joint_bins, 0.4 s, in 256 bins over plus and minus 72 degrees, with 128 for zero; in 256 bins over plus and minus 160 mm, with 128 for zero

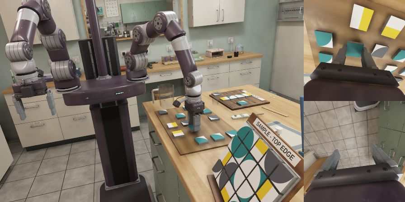R joints 9 13 14 103 0 51 -9, 424 -244 231, 0 0 -100, 0 100 0, 94. L joints 29 34 27 96 0 24 63, 399 374 41, 0 0 -100, -100 -4 0, 45. Torso joints 775. Base. Camera 1226 29 515, -92 18 -35, 22 97 -9

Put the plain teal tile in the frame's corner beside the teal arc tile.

128 128 128 128 128 128 128 255 151 127 125 126 128 134 105 106 128 128 128 128
